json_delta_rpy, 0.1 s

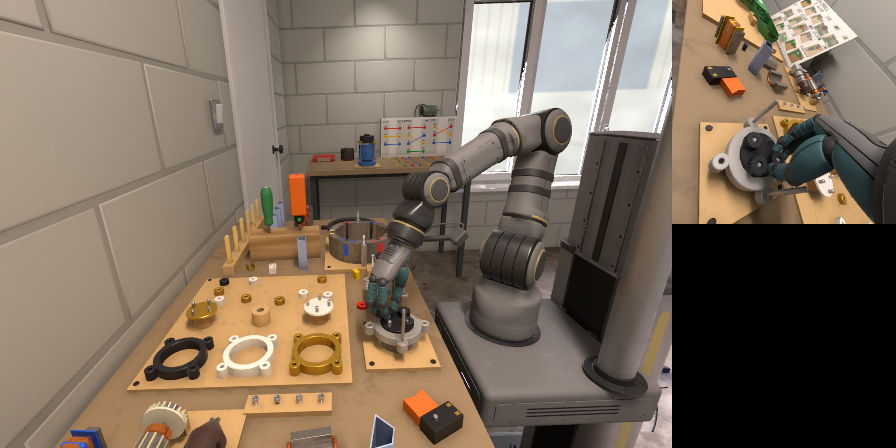R 332 127 57, 0 -1 -100, 78 63 0, 12, tips 13 26 104, 21 50 105, 6 51 106. Base. Camera 418 614 383, -1 -94 -33, -100 2 -3

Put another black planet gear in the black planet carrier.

{"arm": {"grip": 0.00, "thumb": {"thumb_x": 0.1, "thumb_y": -2.9, "thumb_z": 1.3}, "index": {"index_x": -0.5, "index_y": 1.0, "index_z": 0.2}, "middle": {"middle_x": -0.4, "middle_y": 2.3, "middle_z": 0.3}}}
